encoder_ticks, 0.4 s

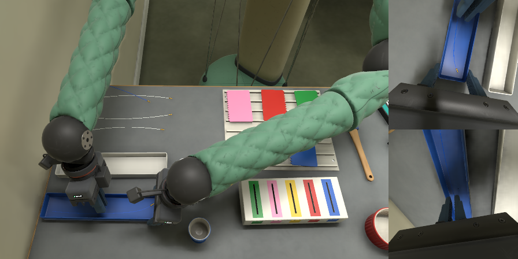R joints 58 -9 -46 33 43 -65 78, 1014 182 891, 19 30 -93, -72 -60 -35, 8. L joints 42 33 -46 72 62 -66 -30, 937 274 868, 26 -33 -91, -78 -63 0, 60. Torso joints 884. Camera 1029 472 1590, -38 -31 -87, -64 77 1
2703,1942,1524,2426,2537,1304,2939,8,2528,2426,1521,2869,2751,1299,1710,60,884

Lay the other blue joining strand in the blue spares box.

2641,2044,1496,2675,2516,1193,3079,9,2528,2426,1521,2869,2752,1299,1710,57,885
